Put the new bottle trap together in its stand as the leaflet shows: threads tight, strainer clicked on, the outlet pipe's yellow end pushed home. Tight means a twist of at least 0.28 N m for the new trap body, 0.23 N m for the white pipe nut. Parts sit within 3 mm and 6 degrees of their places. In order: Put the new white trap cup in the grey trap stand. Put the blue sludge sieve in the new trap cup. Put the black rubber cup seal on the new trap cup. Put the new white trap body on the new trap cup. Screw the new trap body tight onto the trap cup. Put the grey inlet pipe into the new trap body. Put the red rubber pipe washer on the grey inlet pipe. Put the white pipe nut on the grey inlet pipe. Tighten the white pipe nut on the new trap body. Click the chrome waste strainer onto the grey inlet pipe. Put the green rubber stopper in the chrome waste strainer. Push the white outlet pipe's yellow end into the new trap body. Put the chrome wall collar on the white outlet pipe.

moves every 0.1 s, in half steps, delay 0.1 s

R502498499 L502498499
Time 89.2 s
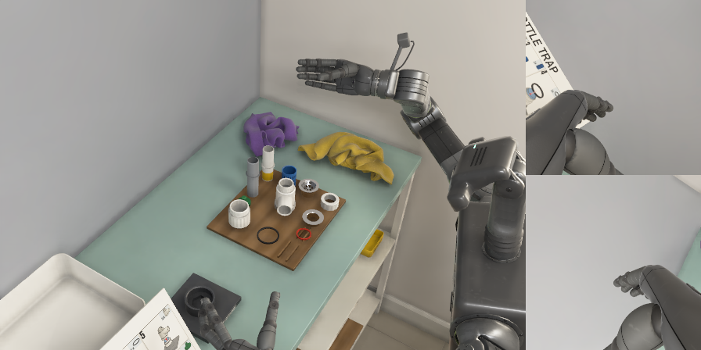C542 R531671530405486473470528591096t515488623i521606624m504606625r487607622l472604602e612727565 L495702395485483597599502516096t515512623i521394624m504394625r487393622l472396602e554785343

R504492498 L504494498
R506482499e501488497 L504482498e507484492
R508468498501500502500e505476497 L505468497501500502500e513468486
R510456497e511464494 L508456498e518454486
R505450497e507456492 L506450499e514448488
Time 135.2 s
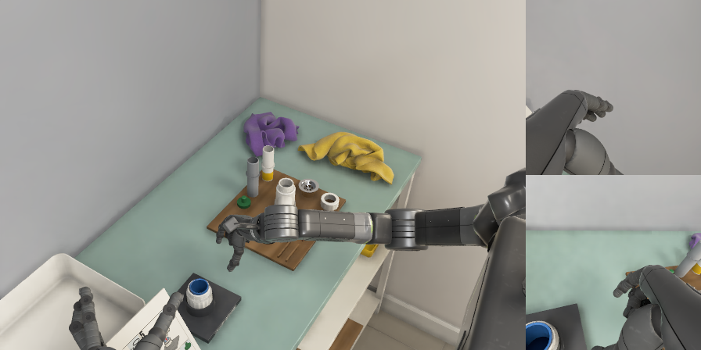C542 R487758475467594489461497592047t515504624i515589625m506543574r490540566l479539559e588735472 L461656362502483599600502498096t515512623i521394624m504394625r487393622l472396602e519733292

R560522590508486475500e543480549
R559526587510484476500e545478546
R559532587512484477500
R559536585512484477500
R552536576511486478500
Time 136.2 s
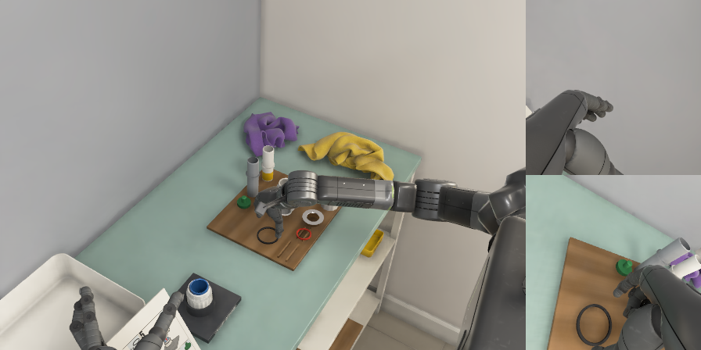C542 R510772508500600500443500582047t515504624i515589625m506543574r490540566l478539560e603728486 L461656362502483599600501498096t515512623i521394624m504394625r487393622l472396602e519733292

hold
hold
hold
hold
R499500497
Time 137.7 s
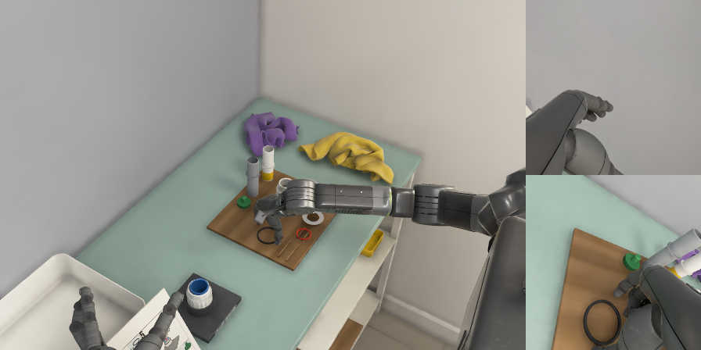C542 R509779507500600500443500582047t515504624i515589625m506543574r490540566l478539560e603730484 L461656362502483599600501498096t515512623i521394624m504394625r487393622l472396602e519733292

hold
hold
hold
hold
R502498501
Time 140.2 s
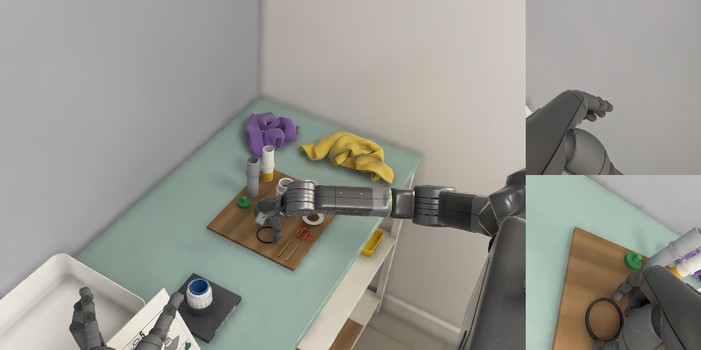C542 R509780508500600500443500582036t515511624i514582625m506543574r490540566l478539560e603730484 L461656362502483599600502498096t515512623i521394624m504394625r487393622l472396602e519733292

hold
Rt500504500i501495500
Rt500505500
hold
hold
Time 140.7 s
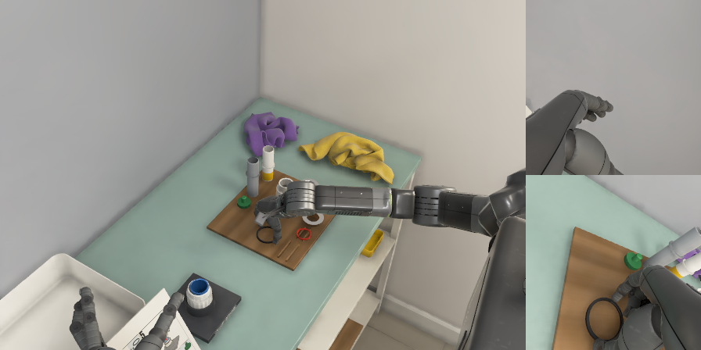C542 R509780508500600500443500582035t515512624i515581625m506543574r490540566l478539560e603730484 L461656362502483599600502498096t515512623i521394624m504394625r487393622l472396602e519733292

R503502499t500499500i500495500
Rt500501500i500499500
R503504499t500505500i501495500m500500499r500500499l500500499
Rt500508500i501493500m500500497r500500497l501500497
hold
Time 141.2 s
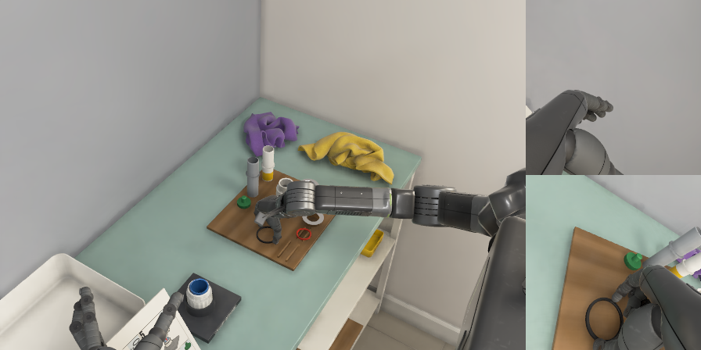C542 R509780508500600500443500582034t515513625i515580625m506543573r490540565l479539558e603730484 L461656362502483599600502498096t515512623i521394624m504394625r487393622l472396602e518733292

Rt500508499i501492499m500500497r500500497l501501497
Ri501492499m500500497r500500497
Ri501492499m500500497r500500497l500500498
Rt500507499m500500497r500501498l500501498
hold
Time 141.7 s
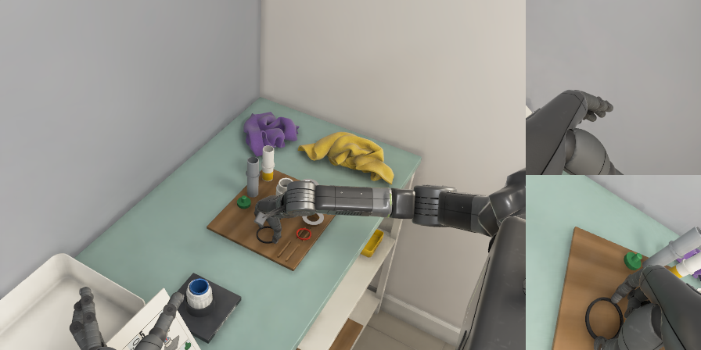C542 R509780508500600500443500582031t515515624i515578625m506544567r490540560l479540554e603730484 L461656362502483599600502498096t515512623i521394624m504394625r487393622l472396602e519733292

Rm500501498r500501499l500501499
R502498501
Rt501509499i501491499m500501498r500501498l500500499
R501496498m500500498l500501498
R502492497t500507500i500493500m500500498r500501498
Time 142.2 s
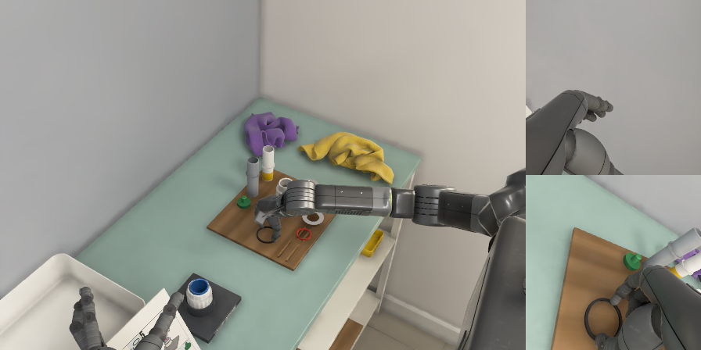C542 R509779508500600500443500582025t515520624i516575625m506545565r490541558l478541553e603730484 L461656362502483599600501498096t515512623i521394624m504394625r487393622l472396602e519733292

R500482496m500500498r499501498
R495466492500498500500l500500499
R485454479500496500500r500501499
R473448460500496500500
R460446438500494500500
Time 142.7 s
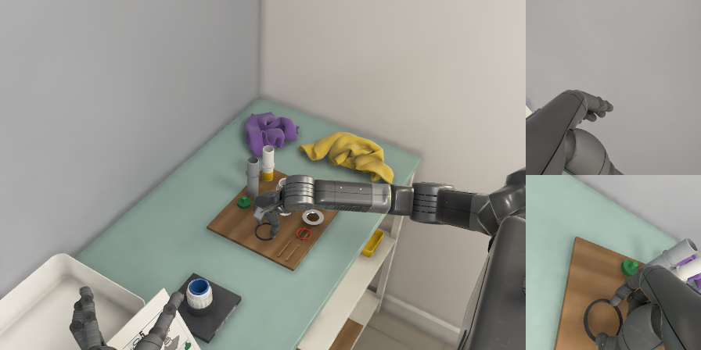C542 R506771504500600500441500581025t515520624i515574625m506545563r490543556l478542551e600729484 L461656362502483599600502498096t515512623i521394624m504394625r487393622l472396602e518733292

R448444424500492500500
R440448414500492500500
R437454410500492500500
R438462409500492500500e427488465
R438464406500492500500e428484461
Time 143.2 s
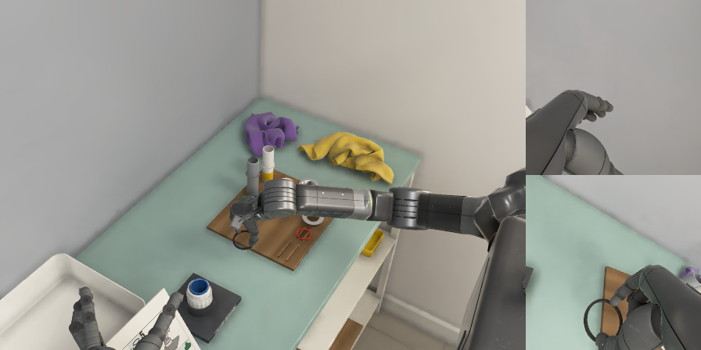C542 R489759480500600500436500577025t515520624i515574625m506545563r490543556l478542551e584727477 L461656362502483599600501498096t515512623i521394624m504394625r487393622l472396602e518733292

R437468408500492500500e428484454
R437474408500492500500e428484445
R438484409500492500500e434484443
R441494413500492500500
R451506426499494502500
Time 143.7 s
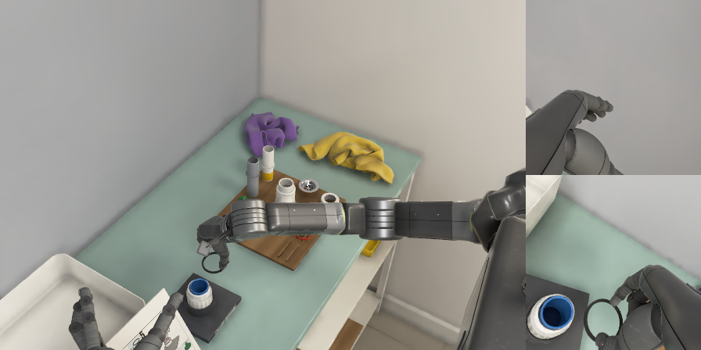C542 R474755459501600500431500572025t515520624i515574625m506545563r490543556l478542551e566723464 L461656362502483599600501498096t515512623i521394624m504394625r487393622l472396602e518733292

R463514445499494502500
R479518469
R491518488
R499514497
hold
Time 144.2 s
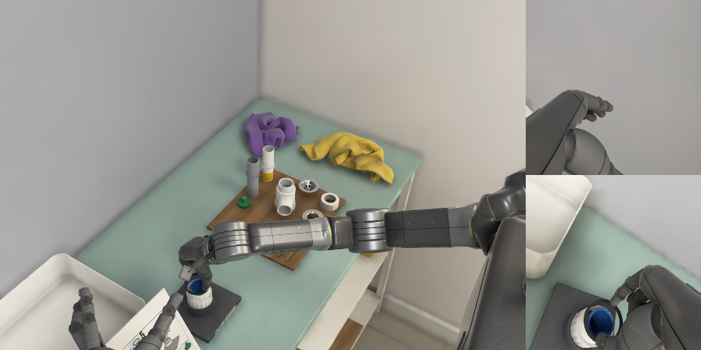C542 R469759451500600500429500571025t515520624i515574625m506545563r490543556l478542551e562723457 L461656362502483599600501498096t515512623i521394624m504394625r487393622l472396602e518733292

hold
hold
R506498501498500503500
R508498502496500507500
R510502503495500509500
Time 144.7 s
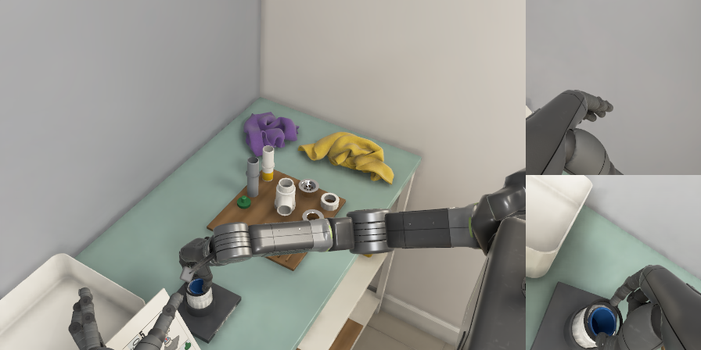C542 R469760451498600499429500570025t515520624i515574625m506545563r490543556l478542551e563724458 L461656362502483599600501498096t515512623i521394624m504394625r487393622l472396602e518733292

R507506504494500506500
R505510503495500504500
R502512501
R503510499
R503504499
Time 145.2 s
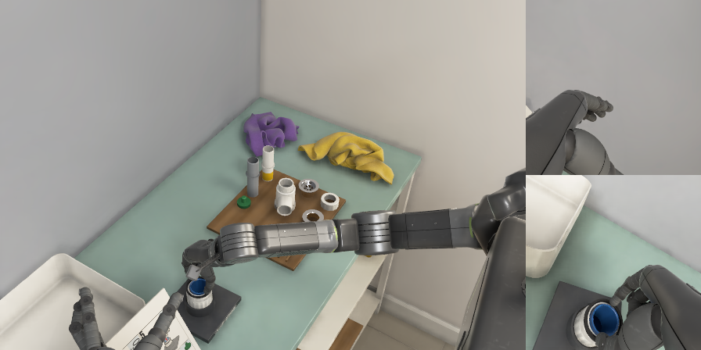C542 R469762451495600496429500570025t515520624i515574625m506545563r490543556l478542551e565727458 L461656362502483599600501498096t515512623i521394624m504394625r487393622l472396602e518733292

hold
R503500502
hold
hold
hold
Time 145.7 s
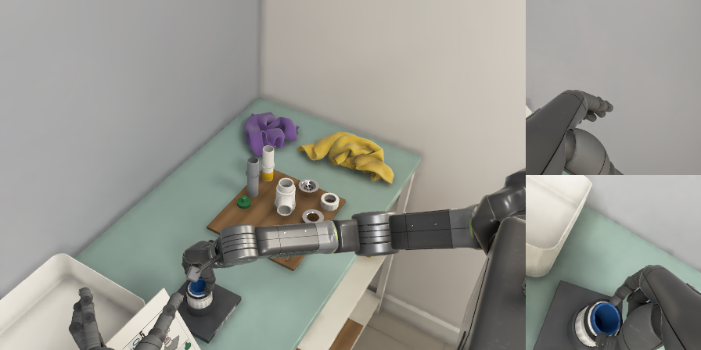C542 R470762451495600496429499570025t515520624i515574625m506545563r490543556l478542551e565727458 L461656362502483599600501498096t515512623i521394624m504394625r487393622l472396602e518733292

R502500501t501505499i501495499m500500501
R502502501t500499500i500501500m500499505r499500503l501498502
R502504501t500493500i500507500m500501507r500497505l500499504
Rt500491500i500509500m500499509r500498505l500498505
R502504501t500491500i500508500m500500506
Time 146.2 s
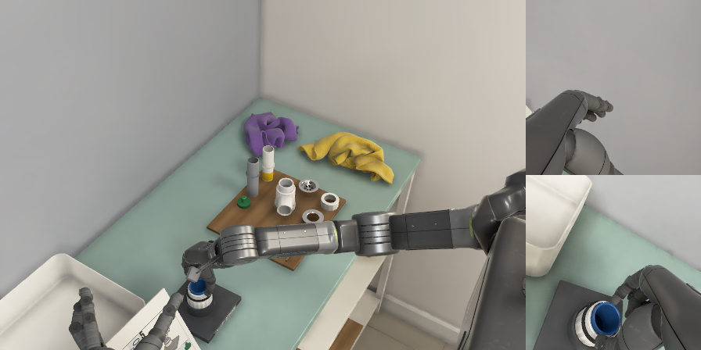C542 R470763451495600496429500570033t515514624i515580625m506544570r490540561l478540555e565727458 L461656362502483599600501498096t515512623i521394624m504394625r487393622l472396602e518733292

R502502501m500499504r500500502l500500502
R503502499t501499500i500501500r500500502l501500502
R503500499r500500502
R503500499t500501500r500500502l501500502
Rr500500502l500500502
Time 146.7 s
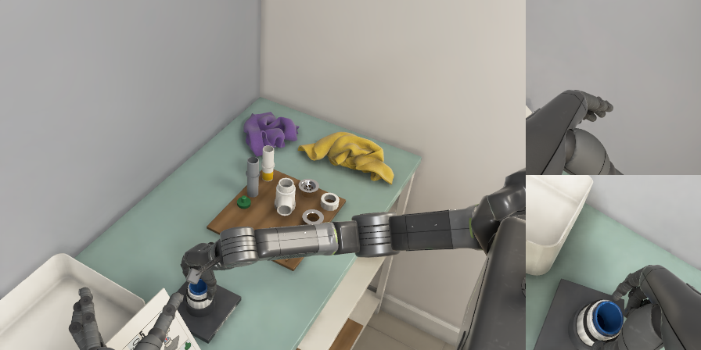C542 R469764451495600496429499570038t515510624i515583625m506543574r490541564l479539558e566727458 L461656362502483599600501498096t515512623i521394624m504394625r487393622l472396602e518733292

hold
hold
R503490502t500501500i500498500
R504480505500502500500t500506500i500494500m500500498r500500499l501500499
R509468512500506500500t500501500i500499500m500501500r500500501l501500500
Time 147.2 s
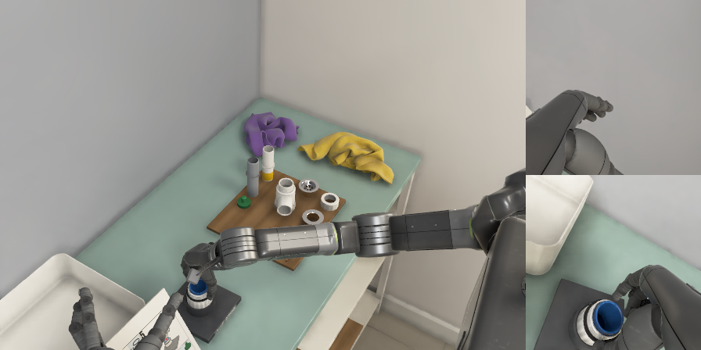C542 R470763451495600496429499571035t515512624i515581625m506543574r490541565l479539559e565727458 L461656362502483599600501498096t515512623i521394624m504394625r487393622l472396602e518733292

R516464524500510500500t500506500i500495500m500500499r500500499l500500499
R526468542501518498500t500499500i500502500m500500501r500500501l500500501
R537474558501528498500e514492527
R545482572501534498500e519494530
R552488581501538498500e524498531
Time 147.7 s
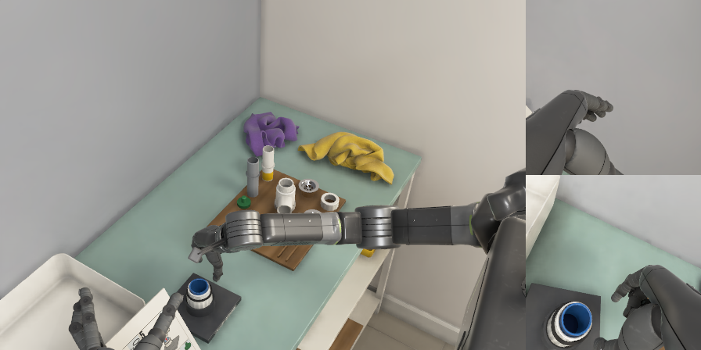C542 R476756463495600497444499583034t515513624i515581625m506544574r490541566l479539560e568725464 L461656362502483599600501498096t515512623i521394624m504394625r487393622l472396602e519733292

R552494583501540498500e523502528
R552494583501540498500
R552492583501540498500
R553492582501538498500
R553494582499538497500
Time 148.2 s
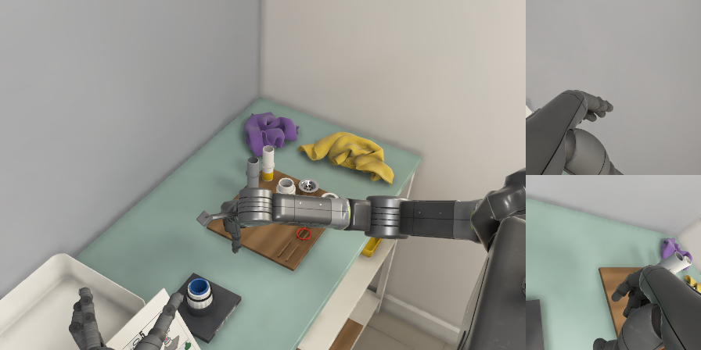C542 R489755483495600499475499597035t515513624i515581625m506544574r490541566l479539560e574726471 L461656362502483599600501498096t515512623i521394624m504394625r487393622l472396602e518733292

R552494583500540496500
R551494585500540496500
R552494583501540498500e513486524
R552494583501538498500
R552492583501538498500
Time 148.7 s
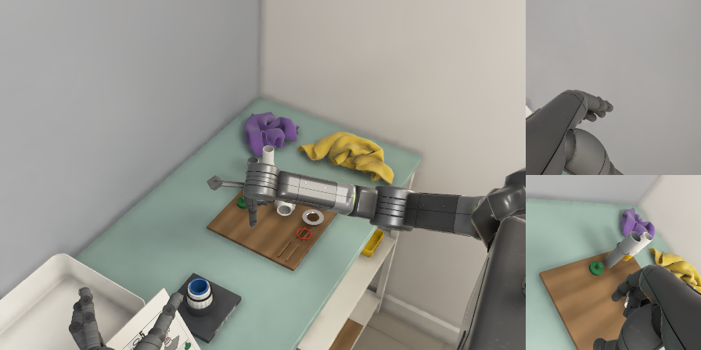C542 R503754507498600501512500599035t515513624i515581625m506544574r490541566l479539560e578723476 L461656362502483599600501498096t515512623i521394624m504394625r487393622l472396602e518733292

R551492582499538497500
R551492582499540497500
R552492583499540497500
R552494581501538498500
R547494573500534500500
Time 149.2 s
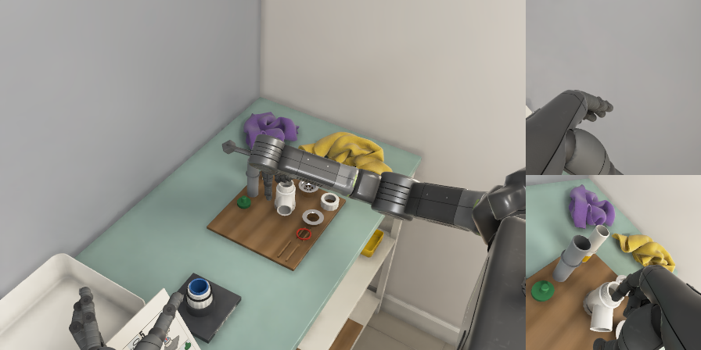C542 R515752526500600500542500591035t515513624i515581625m506544574r490541566l479539560e579719480 L461656362502483599600501498096t515512623i521394624m504394625r487393622l472396602e518733292

R542494563500530500500
R530494546500522500500
R518496528501514498500
R509496512
hold
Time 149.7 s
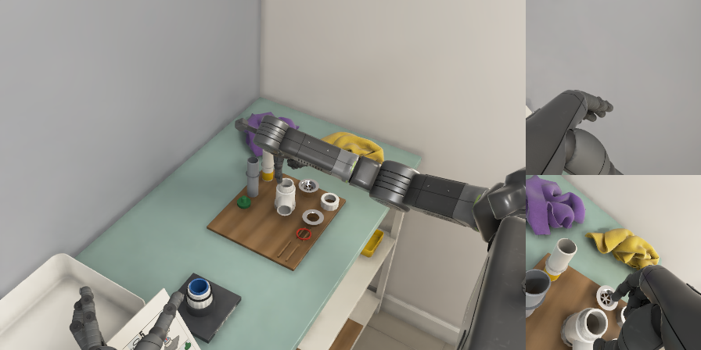C542 R521752536500600500557500582035t515513624i515581625m506544574r490541566l479539560e578714482 L461656362502483599600501498096t515512623i521394624m504394625r487393622l472396602e518733292

hold
hold
hold
hold
R503504499
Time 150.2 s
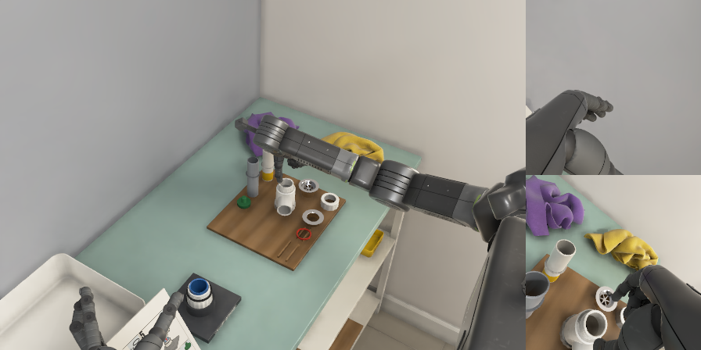C542 R521752536501600500557500582035t515513624i515581625m506544574r490541566l479539560e578714482 L461656362502483599600501498096t515512623i521394624m504394625r487393622l472396602e518733292

R503512499
R503524499500502500500
R503532499
R500536500
R503534499
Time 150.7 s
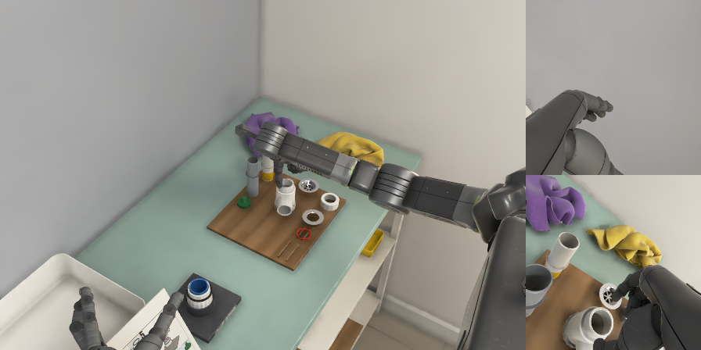C542 R521758536501600500558500582035t515513624i515581625m506544574r490541566l479539560e578716481 L461656362502483599600501498096t515512623i521394624m504394625r487393622l472396602e518733292

R501524498
R503516499
hold
hold
R501498498
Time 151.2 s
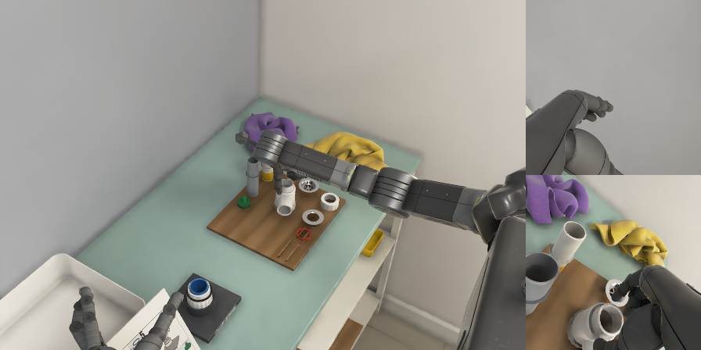C542 R521762536501600500558500582035t515513624i515581625m506544574r490541566l479539560e578717480 L461656362502483599600502498096t515512623i521394624m504394625r487393622l472396602e518733292

hold
hold
hold
Rt500503500i500497500
Rt500505500i500495500
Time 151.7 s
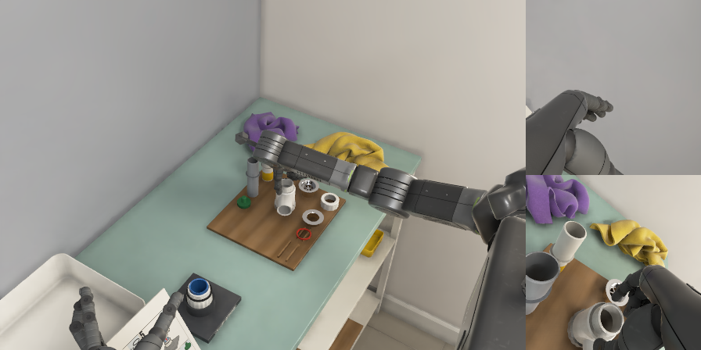C542 R521763536501600500558500582034t515513624i515581625m506544574r490541566l479539560e578718480 L461656362502483599600501498096t515512623i521394624m504394625r487393622l472396602e518733292

Rt500505500i500495500
Rt500504500i500495500
Rt500504500i500495500
Rt500504500i500495500
Rt500504500i500495500
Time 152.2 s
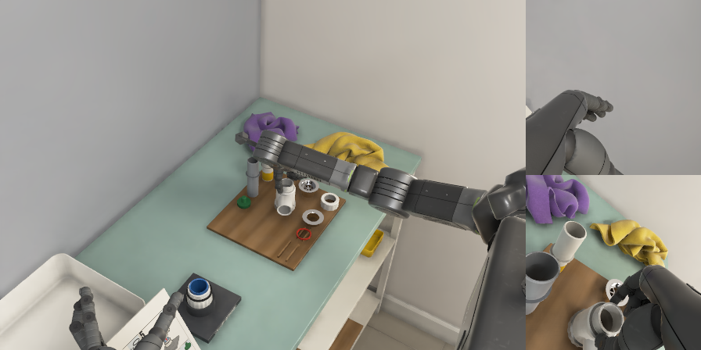C542 R521763536501600500558500582024t515519625i515573625m506544574r490541566l479539560e578717480 L461656362502483599600501498096t515512623i521394624m504394625r487393622l472396602e518733292

Rt500499500i500495500
Rt500506499i500495499m500500499r500500499l500500499
Rt500513497i501489497m500500497r500500497l500500497
Rt501519496i502485496l501500497
Rm500500497r500500497
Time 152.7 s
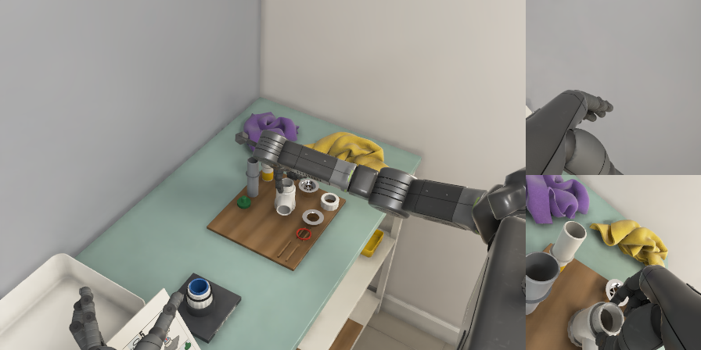C542 R521763536501600500558500582021t515521624i515570625m506544571r490540563l479539557e578717480 L461656362502483599600501498096t515512623i521394624m504394625r487393622l472396602e518733292

Rt501518496i502483496m500500497r500500497l501501497
Rm500500497
Rm500500497r500500497l500500498
Rm500500497r500500497l500500498
R503494499e505492508
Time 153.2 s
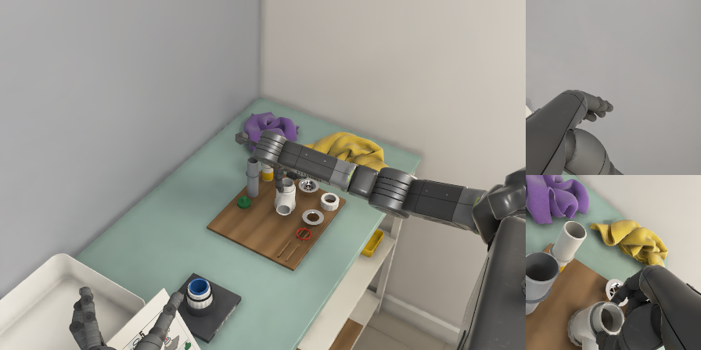C542 R521763536501600500558500582021t515521624i515570625m507544567r490540560l479540554e578718480 L461656362502483599600502498096t515512623i521394624m504394625r487393622l472396602e518733292

R503486499m500500497r500501497l500501498e505492508
R501474498499498502500
R499464495499496502500
R496460491500490500500m500501498r499501499l500501499
R493462481500482500500
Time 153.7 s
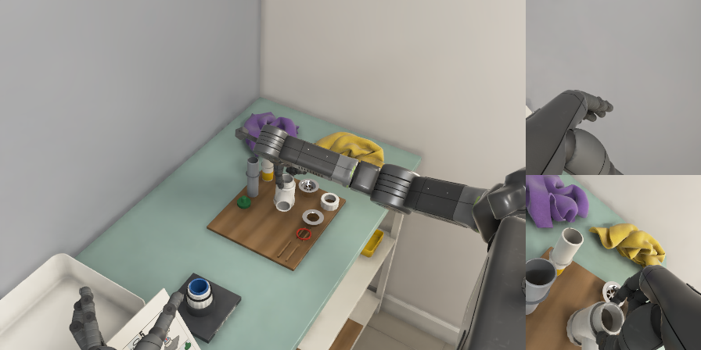C542 R521756535500600500555500584021t515521624i515570625m507544564r490541557l478541552e579716482 L461656362502483599600501498096t515512623i521394624m504394625r487393622l472396602e518733292

R486470473500472500500
R481480465500466500500
R477486460500460500500
R478490459500460500500
R478490459500458500500
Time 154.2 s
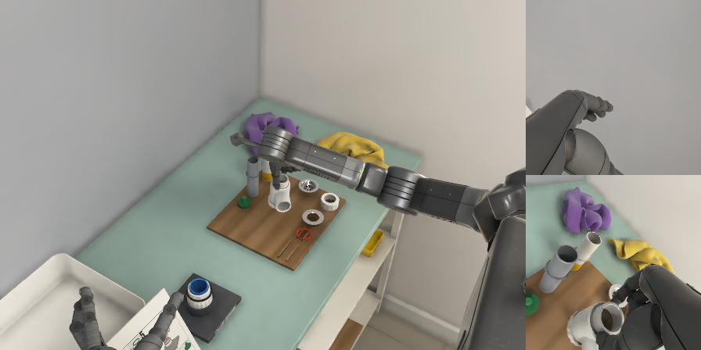C542 R516752527500600500528500596021t515521624i515570625m507545563r490542556l478542551e584720483 L461656362502483599600502498096t515512623i521394624m504394625r487393622l472396602e518733292

R478490459499460502500
R477490460499460502500
R477490460500460500500
R477490460500458500500
R478488459500458500500e514498508
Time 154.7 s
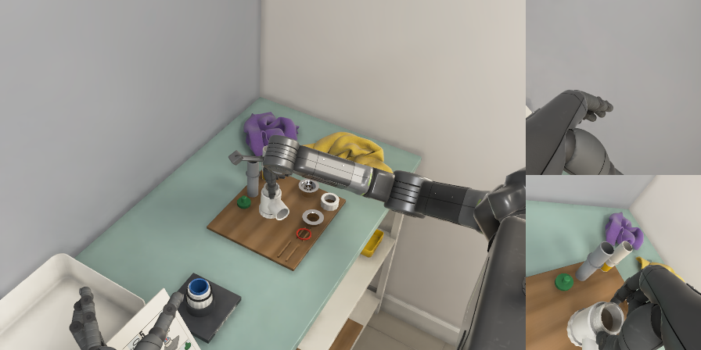C542 R509750517500600501492500600021t515521624i515570625m507545563r490542556l478542551e588722484 L461656362502483599600501498096t515512623i521394624m504394625r487393622l472396602e518733292

R478488459499460502500
R477490460499460502500
R477490460497460501500
R477490460500460500500
R478488459500460500500
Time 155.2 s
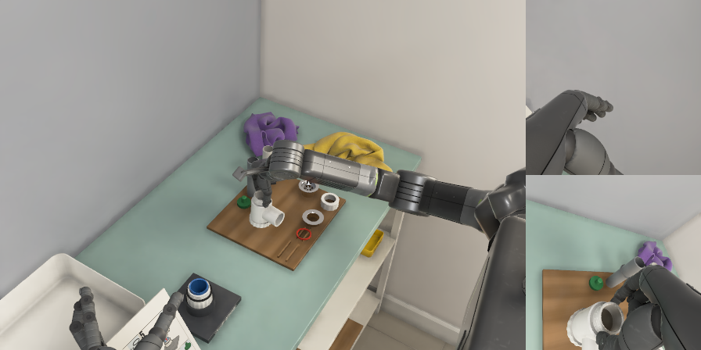C542 R503748506500600500458500591021t515521624i515570625m507545563r490542556l478542551e590722485 L461656362502483599600501498096t515512623i521394624m504394625r487393622l472396602e519733292

R478490459500458500500
R479490461499458502500
R479490461499460502500
R477490460499460502500
R477488460500460500500
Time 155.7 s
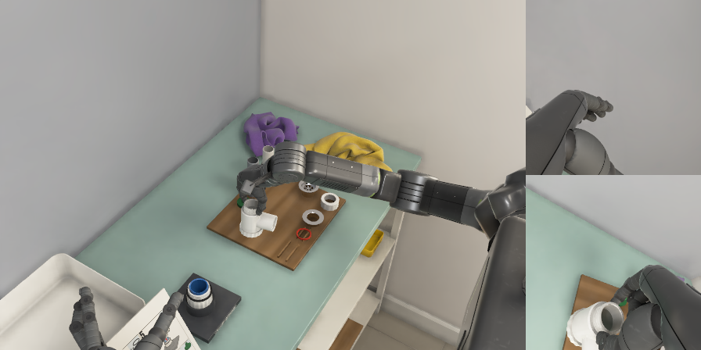C542 R496746495500600500426500567021t515521624i515570625m507545563r490542556l478542551e590722485 L461656362502483599600501498096t515512623i521394624m504394625r487393622l472396602e519733292

R478488459500458500500
R478488459500460500500
R478488459499460502500
R477488460499460502500
R479490461499460502500
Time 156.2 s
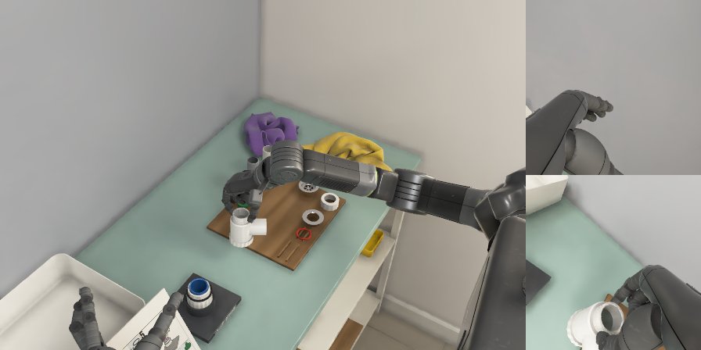C542 R490743485500600500407500537021t515521624i515570625m507545563r490542556l478542551e587720485 L461656362502483599600501498096t515512623i521394624m504394625r487393622l472396602e519733292

R477490460500460500500e484486500
R477490460500458500500
R477488460499458502500
R478490459499460502500
R478488459499460502500
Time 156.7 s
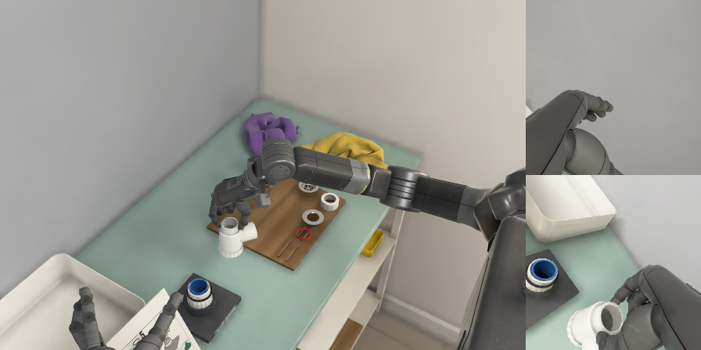C542 R484742476500600500400500505021t515521624i515570625m507545563r490542556l478542551e583717484 L461656362502483599600501498096t515512623i521394624m504394625r487393622l472396602e519733292

R480488460500460500500
R479488461500458500500
R477490460500458500500
R477488460499460502500
R478488459499460502500
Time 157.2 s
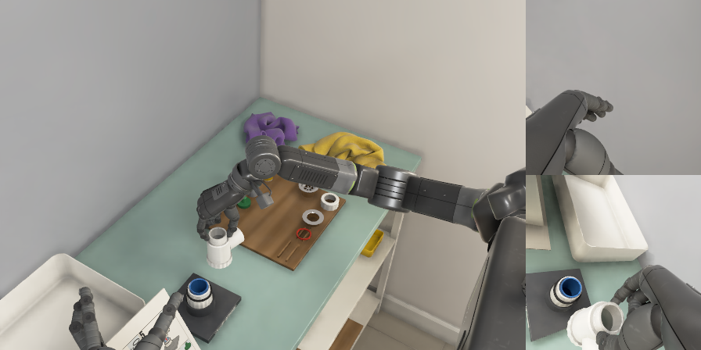C542 R478740466500600500405500470021t515521624i515570625m507545563r490542556l478542551e574714480 L461656362502483599600501498096t515512623i521394624m504394625r487393622l472396602e519733292

R480488460500460500500
R480490460500460500500
R477490460500458500500
R479492461499460502500
R481496463499464502500
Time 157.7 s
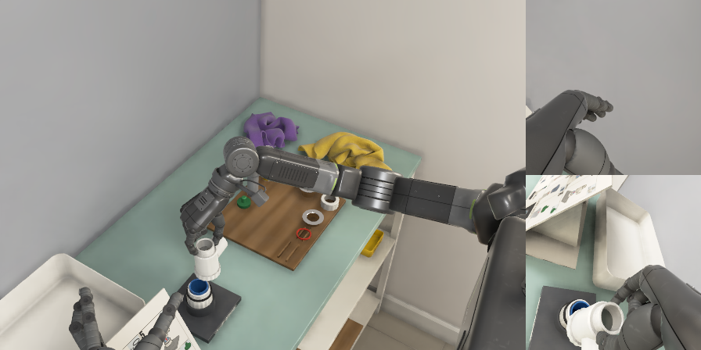C542 R472738455500600500422500438021t515521624i515570625m507545563r490542556l478542551e564709472 L461656362502483599600501498096t515512623i521394624m504394625r487393622l472396602e519733292

R485502470500470500500
R489512479500478500500
R496518488500486500500
R500518496
R503512499
